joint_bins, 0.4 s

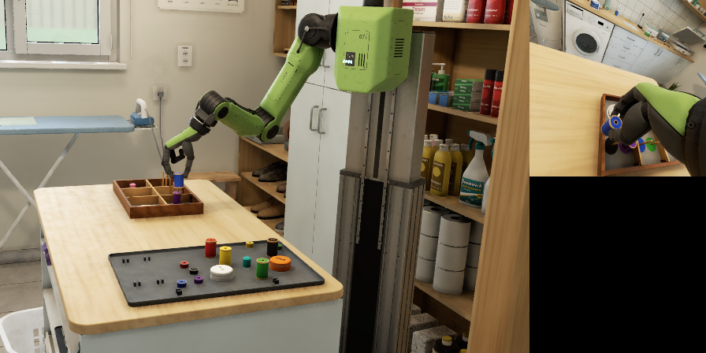R joints 6 26 109 -91 60, 486 -347 128, 6 10 -99, 57 -82 -5, 19, tips 15 28 124, 24 63 126, 6 60 125, -10 43 55. Torso joints 869. Base. Camera 1788 928 574, -78 -58 -24, -60 80 5

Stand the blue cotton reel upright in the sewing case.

101 165 133 104 190 11 128 128 128 128 128 128 128 128 128 128 128 128 128 128 128 128
